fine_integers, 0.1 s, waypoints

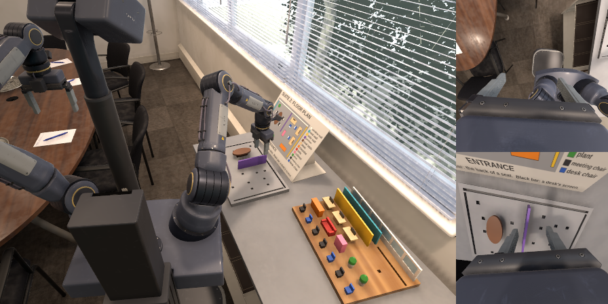R 493 -449 131, 1 -1 -100, -87 -49 0, 58. L 277 271 513, 0 0 -100, 0 -100 0, 110. Base. Camera -568 -225 958, 79 -5 -62, -8 -100 -2
49294,-44884,13136,27022,-15879,246,5836,27718,27065,51313,-31411,0,36,11000,0,0,0

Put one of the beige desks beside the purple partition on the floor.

44912,-48688,12612,28681,-12605,173,5836,27741,26991,51337,-31407,0,13,11000,15,-62,-2
